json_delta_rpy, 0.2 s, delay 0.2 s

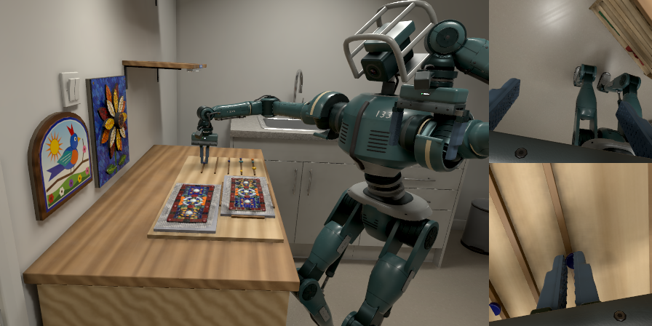R 376 -601 34, 0 0 -100, 85 -52 0, 10. L 329 292 307, 0 0 -100, 0 -100 0, 110. Base. Camera 995 629 449, -54 -79 -29, -84 55 5

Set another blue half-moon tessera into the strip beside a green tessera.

{"right": {"position": {"x": -0.7, "y": 1.2, "z": 12.0}, "grip": 0.00}}
